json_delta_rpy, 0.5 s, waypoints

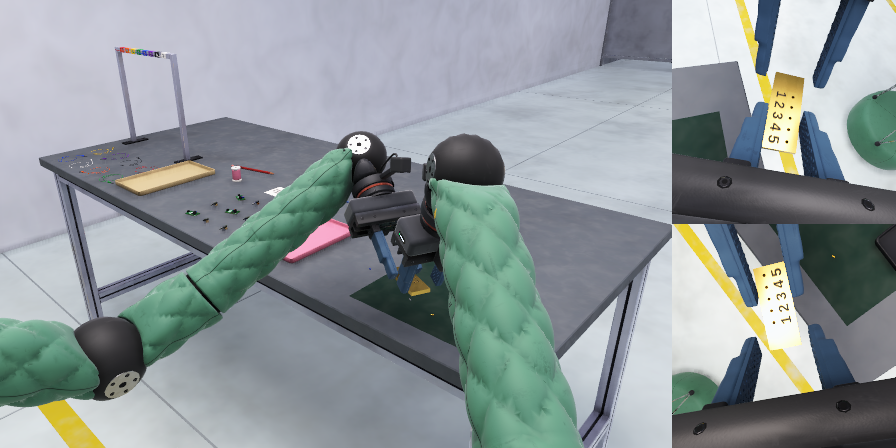R 914 115 155, 13 40 -91, 95 -31 0, 44. L 930 167 147, -24 -75 -61, -95 31 0, 30. Camera 396 -354 550, 56 72 -41, 78 -62 -2

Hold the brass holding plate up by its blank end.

{"right": {"position": {"x": 1.7, "y": 5.5, "z": -14.1}, "rotation": {"roll": 0.0, "pitch": -0.1, "yaw": 0.0}}, "left": {"position": {"x": -0.1, "y": 0.2, "z": 0.3}, "rotation": {"roll": -0.1, "pitch": 0.0, "yaw": 0.0}, "grip": 0.00}}
